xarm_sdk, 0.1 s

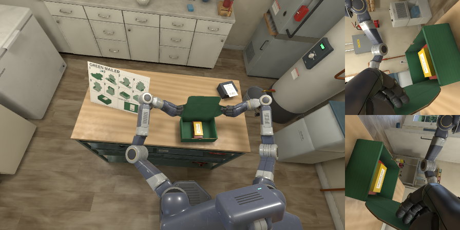R 613 -155 1060, 51 64 -57, -78 62 0, 21, tips 15 27 125, 21 63 125, 4 62 126, -12 63 122, -28 91 109. L 612 157 1061, 52 -64 -57, 78 63 0, 22, tips 15 -26 124, 21 -63 126, 4 -63 125, -12 -66 121, -28 -65 109. Base. Camera 108 287 1972, 45 -9 -89, -3 -100 9
right.set_servo_cartesian([613.1, -155.3, 1059.9, 179.7, 55.2, -128.7])
right.set_gripper_position(182)
right.move_thumb(14.9, 27.0, 124.7)
right.move_index(21.0, 63.3, 125.4)
right.move_middle(3.9, 61.7, 125.8)
right.move_ring(-12.3, 62.5, 122.1)
right.move_little(-27.7, 90.5, 108.8)
left.set_servo_cartesian([612.5, 157.5, 1060.7, -179.9, 55.1, 129.2])
left.set_gripper_position(198)
left.move_thumb(15.2, -25.7, 124.4)
left.move_index(20.6, -62.6, 125.6)
left.move_middle(4.4, -63.4, 125.2)
left.move_ring(-12.4, -65.6, 121.3)
left.move_little(-27.5, -64.9, 109.2)
base.move(0.0, 0.0, 0.0)

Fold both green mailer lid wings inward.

right.set_servo_cartesian([610.9, -155.1, 1060.2, 179.7, 55.1, -128.7])
right.set_gripper_position(99)
right.move_thumb(14.9, 32.0, 124.7)
right.move_index(21.0, 58.4, 125.4)
right.move_middle(3.9, 55.7, 125.8)
right.move_ring(-12.3, 56.5, 121.1)
right.move_little(-27.5, 90.7, 108.9)
left.set_servo_cartesian([610.8, 157.0, 1060.0, -179.8, 55.1, 129.2])
left.set_gripper_position(117)
left.move_thumb(15.2, -30.7, 124.3)
left.move_index(20.6, -56.6, 125.6)
left.move_middle(4.4, -58.4, 125.2)
left.move_ring(-12.4, -61.6, 121.3)
left.move_little(-27.6, -59.9, 109.2)
base.move(0.1, 0.1, 0.0)
